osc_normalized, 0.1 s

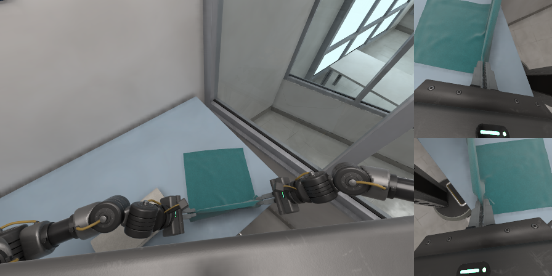R 295 -219 929, 10 61 -79, 98 7 18, 4. L 278 30 928, 19 -59 -79, -98 -7 -18, 4. Base. Head -6 56. Camera 121 -7 1623, 55 -6 -83, -10 -99 0

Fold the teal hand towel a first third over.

[0.002, -0.002, -0.031, -0.010, 0.050, -0.014, 1.00, 0.026, 0.003, -0.032, 0.011, 0.052, -0.005, 0.94, 0.000, 0.000, 0.000, 0.000, 0.000]
